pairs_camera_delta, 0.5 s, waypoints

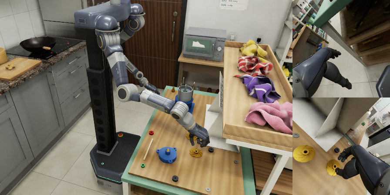R 261 236 1095, -2 85 53, 100 6 -6, 27, tips 15 26 124, 24 68 126, 6 68 125, -10 40 66, -22 39 59. L 46 1 1856, -2 85 53, -100 -2 0, 96, tips 15 12 123, 21 -106 124, 4 -106 125, -13 -107 122, -28 -104 102. Base. Camera 1655, 2 -85 -53

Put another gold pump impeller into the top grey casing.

R: position x=-1 y=+40 z=+20 rotation rx=+0.1 ry=-1.9 rz=-1.5 grip=+1 index index_x=+0 index_y=+0 index_z=+0 middle middle_x=+0 middle_y=+0 middle_z=+0 ring ring_x=+0 ring_y=+0 ring_z=+0 little little_x=+0 little_y=+0 little_z=+0 | L: position x=+0 y=+0 z=+0 rotation rx=-0.1 ry=+0.0 rz=+0.0
